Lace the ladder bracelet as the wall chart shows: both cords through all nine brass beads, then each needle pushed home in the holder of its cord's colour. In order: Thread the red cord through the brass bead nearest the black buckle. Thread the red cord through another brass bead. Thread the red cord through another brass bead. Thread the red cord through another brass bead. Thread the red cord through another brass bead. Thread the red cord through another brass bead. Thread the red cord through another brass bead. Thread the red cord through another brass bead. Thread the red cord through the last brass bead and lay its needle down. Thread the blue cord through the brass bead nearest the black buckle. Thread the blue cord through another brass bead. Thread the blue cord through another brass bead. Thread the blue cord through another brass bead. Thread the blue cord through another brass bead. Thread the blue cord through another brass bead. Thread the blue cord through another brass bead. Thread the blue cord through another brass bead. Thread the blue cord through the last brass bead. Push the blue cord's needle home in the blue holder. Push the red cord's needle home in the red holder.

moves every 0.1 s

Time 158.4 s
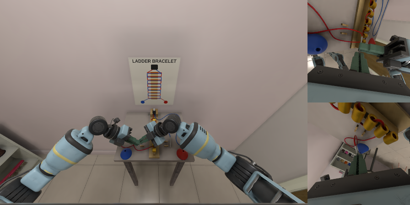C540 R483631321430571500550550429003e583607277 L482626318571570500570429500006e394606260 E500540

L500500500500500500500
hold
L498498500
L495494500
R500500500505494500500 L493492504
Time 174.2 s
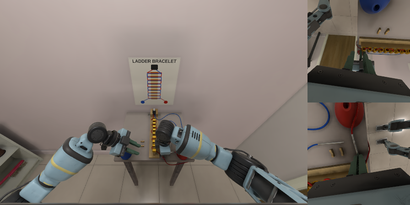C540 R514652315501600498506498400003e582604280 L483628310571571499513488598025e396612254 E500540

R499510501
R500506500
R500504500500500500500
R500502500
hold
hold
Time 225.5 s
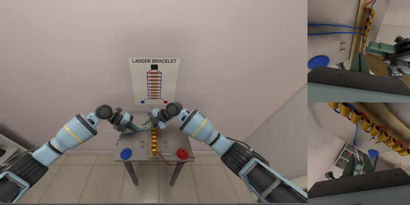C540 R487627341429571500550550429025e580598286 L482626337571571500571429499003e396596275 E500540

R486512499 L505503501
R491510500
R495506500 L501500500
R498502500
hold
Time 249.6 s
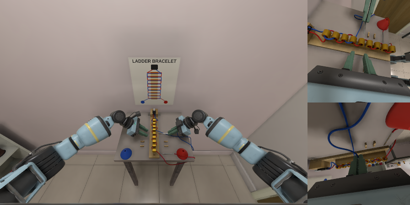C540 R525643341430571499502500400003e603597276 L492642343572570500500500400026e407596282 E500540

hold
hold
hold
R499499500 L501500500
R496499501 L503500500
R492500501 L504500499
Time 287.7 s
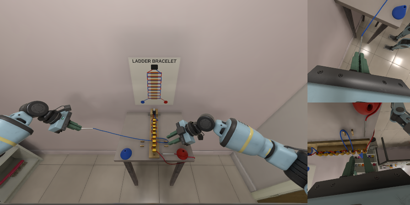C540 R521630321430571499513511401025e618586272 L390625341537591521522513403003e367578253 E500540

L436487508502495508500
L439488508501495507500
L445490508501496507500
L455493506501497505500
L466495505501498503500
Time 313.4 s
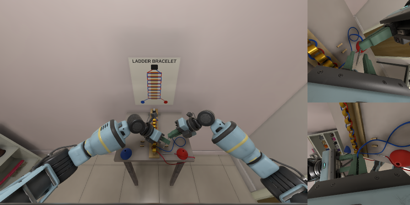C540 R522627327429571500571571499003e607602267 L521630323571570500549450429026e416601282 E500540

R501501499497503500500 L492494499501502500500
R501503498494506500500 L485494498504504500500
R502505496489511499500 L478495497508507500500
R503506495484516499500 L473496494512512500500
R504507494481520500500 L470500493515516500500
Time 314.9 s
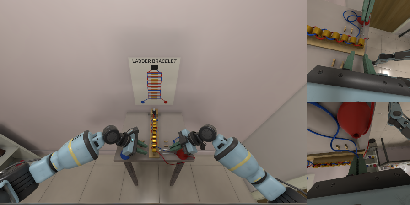C540 R525642315430571499507506400003e608610254 L492642316571570500500500400026e392599268 E500540

R500506495490509499500
R500503497494505499500 L500501500500500500500
R499501499498502500500
hold
R500500500
hold
R499500500
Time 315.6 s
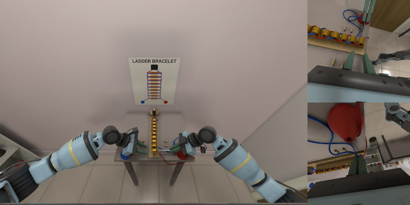C540 R525643314430571499500499400003e608611253 L492642316571570500500500400026e392599268 E500540

R498500500 L502499500
R494500501 L503499500
R490500501 L505500500
R487500501 L506500500500501500500
R485500501 L505500500
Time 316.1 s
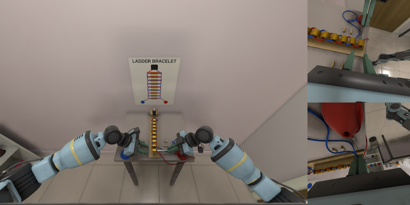C540 R521643315430571499501499400003e605612254 L494642316571570500499500400026e394600269 E500540

R482499500 L503500500
R481500500
R482500500
R483500500 L501500500
R486500500
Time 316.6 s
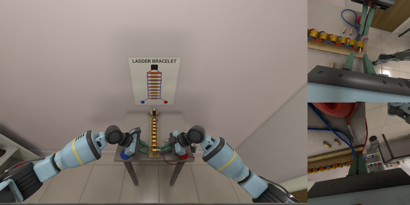C540 R511643315430571499501499400003e599614257 L495642316571570499499500400026e395600269 E500540

R490500500
R494500500
hold
hold
hold
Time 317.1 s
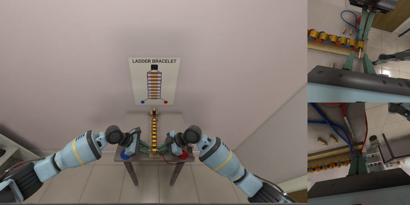C540 R508643315430571499501499400003e597615258 L495642316571570499499500400026e395600269 E500540

L500500500500500500474
hold
hold
hold
hold
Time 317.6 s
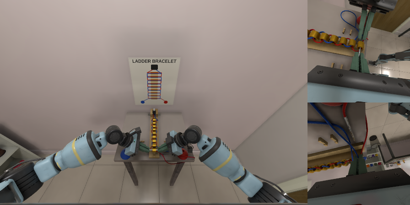C540 R508643315430571499500499400003e597615258 L495642316571570499499500400003e395600269 E500540

hold
hold
hold
R500500500500500500522
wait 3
R501498500 L497500499
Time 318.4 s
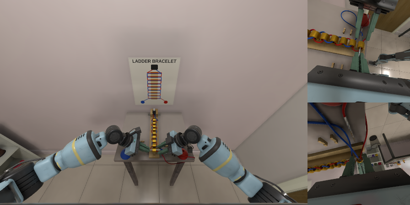C540 R508643315430571499500499400025e597615258 L495642316571570499499500400003e395600269 E500540

R502496500 L493500499
R505492500 L485499500
R508488499 L475499500
R511484497502498500500 L465499501500499501500
R514482494504496500500 L456497503501498503500
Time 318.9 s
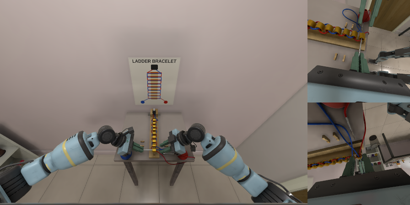C540 R512638314430571499501500400025e600613258 L484642317571571500500500400003e387597265 E500540

R517482491505495500500 L448494506501497505500
R518485488506494500500 L443491509501496506500e470474486
R516489488506494501500 L442490510501496508500
R512492491504495501500 L441488511502495509500
R507495495502497500500 L440488511502495509500
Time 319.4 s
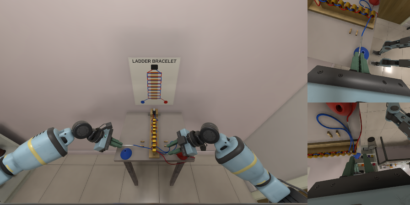C540 R520630309429571499511510401025e609610254 L454637321561579507507504400003e372584257 E500540

R503498498501499500500 L439488511502495509500
L438488511502494509500
L439488511502494509500
L439488512502494510500
L439488512502494510500
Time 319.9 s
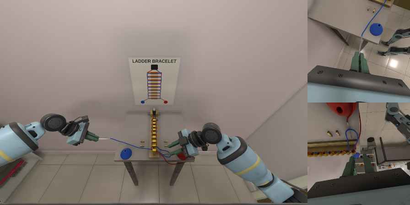C540 R521629308429571500512511401025e610609254 L420630327545588516517510402003e363571249 E500540

L438488511502494509500
L438488511502494509500
L441488511501495509500e495485495
L444489510501496508500
L453491509501497506500
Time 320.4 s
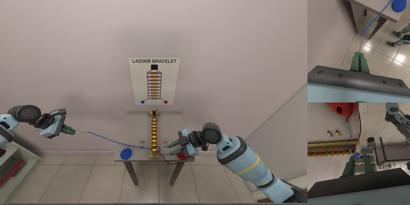C540 R521629308429571500512511401025e610609254 L388624333529593523524516404003e360563245 E500540

L463494507501497504500
L474495505
L484498503
L492499502500500501500
hold
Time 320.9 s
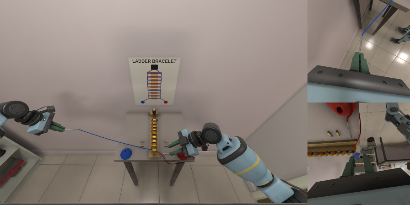C540 R521630308429571499512511401025e610609254 L375621336525594524526517405003e360563245 E500540

hold
L500500500
hold
hold
L505500499499498499500
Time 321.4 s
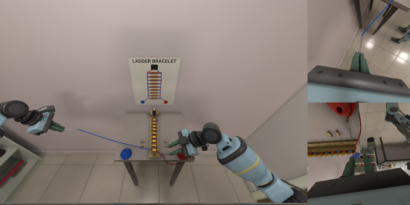C540 R521629308429571499512511401025e610609254 L375621336524594524526518405003e360563245 E500540

L511500497497496498500
L523501494494492497500
L536501490491487495500
L548500487488482493500
L556500484485478492500
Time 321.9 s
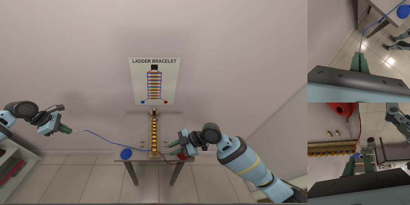C540 R521629308429571499512511401025e610609254 L390622332528595517545502411003e360564247 E500540

R499500500501499500500 L561500483484477491500
R497499501 L563500483483476491500e507508513
R493498503503497500500 L562501484483477491500
R487497506505494500500 L563500486484477490500
R480497508508492500500 L563501487485478488500
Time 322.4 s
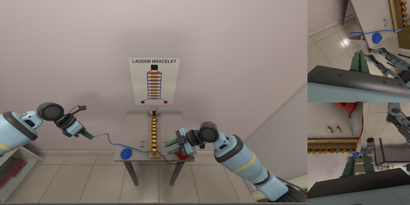C540 R518629310429571499517515403025e607610256 L424622323539592502576469442003e365570254 E500540

R475495511511490500500 L564501489486479487500
R472495512512489500500 L565502491486481486500
R470494513512488500500 L565502493487482485500e516520515
R470494513512488500500 L562502495488483485500
R470494513513487500500 L559502497490484486500
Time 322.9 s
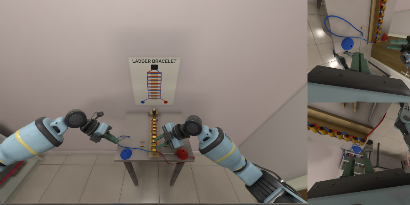C540 R502626316430571499537535414025e596610267 L459623318562579497577439482003e373581261 E500540

R471496512512488500500 L552504498492487489500
R473499510510491500500 L543506499495492492500
R476503508508493500500 L532507501497495495500
R479507505505495500500e485498509 L522507502
R482510503 L513505501
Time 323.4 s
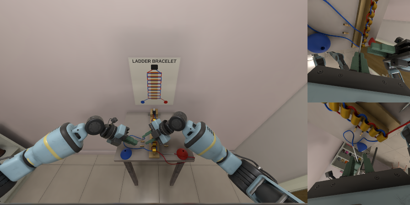C540 R488627321430571500550549429025e585608275 L480626318572570500570428499003e383591266 E500540

R486511501501499500500 L507502501
R490509500 L503501501
R494507499
R497504499
hold
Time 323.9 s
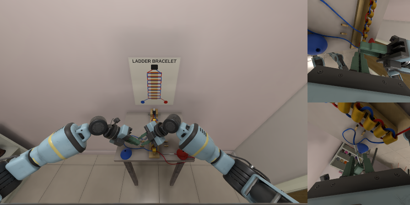C540 R483631321430571500551550430025e581609275 L482626318572570500570428499003e384591267 E500540

hold
R500500501500501500475
hold
R500499500500500500500
hold
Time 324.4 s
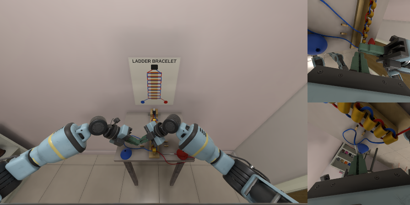C540 R483631321430571500550550429004e581609275 L482626318572570500570428499003e384591267 E500540

hold
hold
L500501500500500500521
hold
hold
hold
